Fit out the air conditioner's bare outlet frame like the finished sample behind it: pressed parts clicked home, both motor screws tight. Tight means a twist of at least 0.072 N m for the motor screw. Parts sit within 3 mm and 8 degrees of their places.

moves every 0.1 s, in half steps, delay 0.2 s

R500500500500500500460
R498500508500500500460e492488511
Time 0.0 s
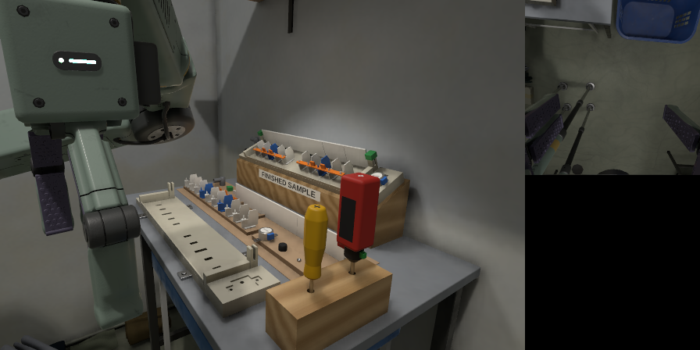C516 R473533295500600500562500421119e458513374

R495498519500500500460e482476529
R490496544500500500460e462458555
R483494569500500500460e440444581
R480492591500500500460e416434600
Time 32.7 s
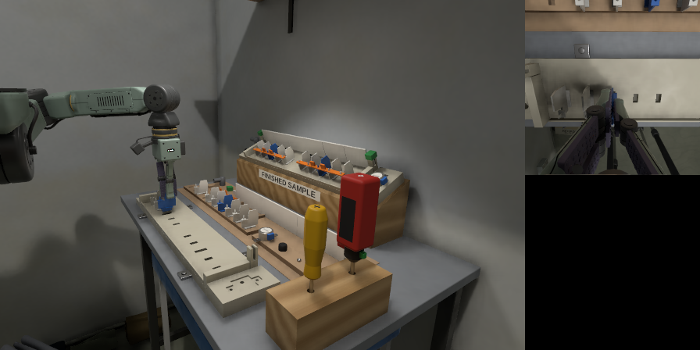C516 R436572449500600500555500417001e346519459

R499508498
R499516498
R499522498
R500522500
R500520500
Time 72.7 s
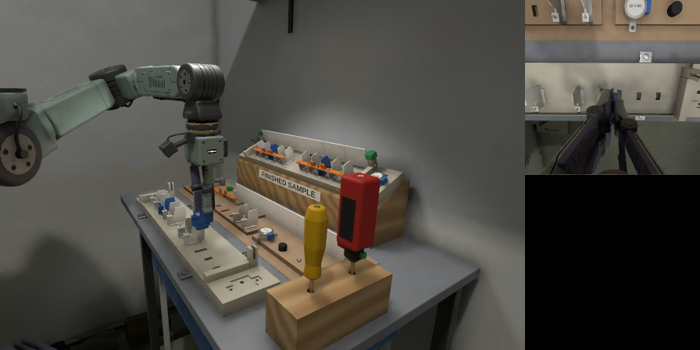C516 R469567401500600501555501417001e403506462

R499520498
hold
hold
hold
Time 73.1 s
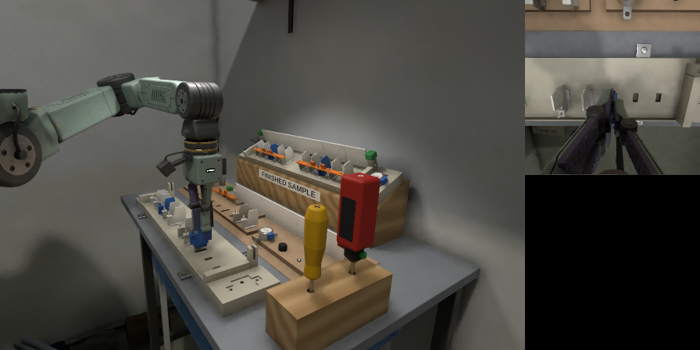C516 R469572399500600500555500417001e404508462

R500506500
R501514502
R500522500
R500522500
R500520500
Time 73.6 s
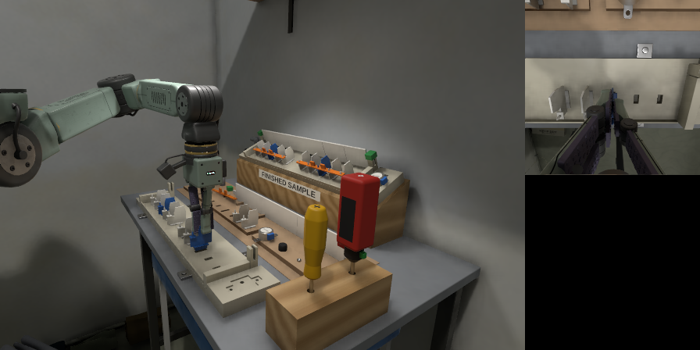C516 R469575400500600500555500417001e404510463

R500518500
hold
hold
hold
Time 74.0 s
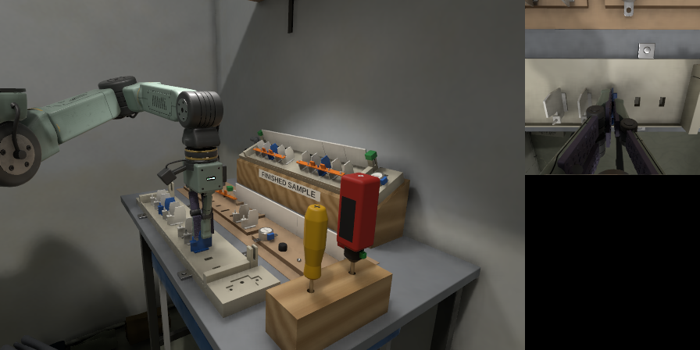C516 R469576399500600500555500417001e405510463

hold
R498508501
R498502501
R498496501
R500494500
R500492500
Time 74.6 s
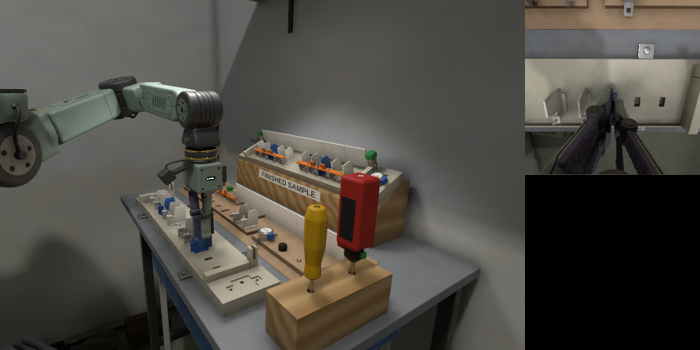C516 R469576399500600500555500417001e405510463

hold
hold
R498496501
R500498500500500500510
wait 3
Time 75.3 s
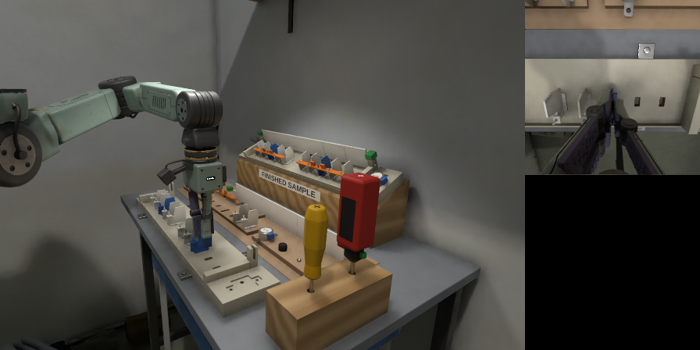C516 R469576399500600500555500417012e405510463

hold
hold
R498488501
R499474503
R505462513
